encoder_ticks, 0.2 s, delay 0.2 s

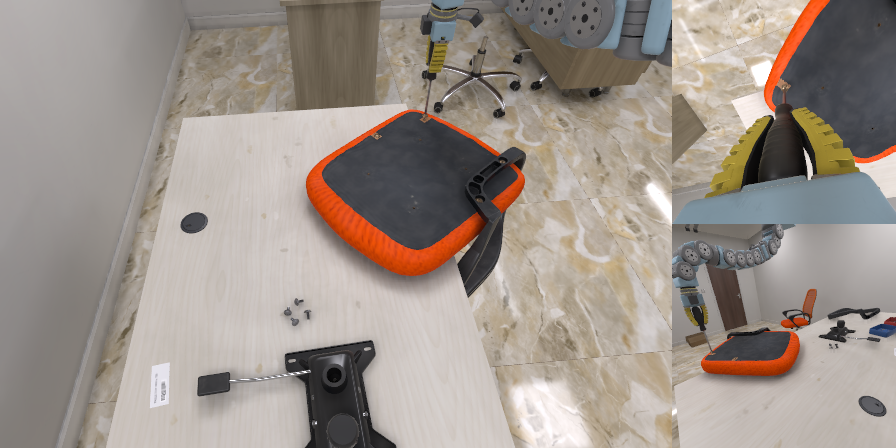R joints 9 22 -2 7 -1 -32 -73, 799 -68 247, 1 0 -100, -93 38 0, 18. Torso joints 427. Base. Camera -20 592 854, 57 -25 -78, -43 -90 -2
2151,2304,2022,2133,2031,1681,1221,18,427,0,0,2048

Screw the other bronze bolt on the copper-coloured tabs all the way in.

2080,2302,2072,2135,2067,1679,1787,4,427,0,0,2048
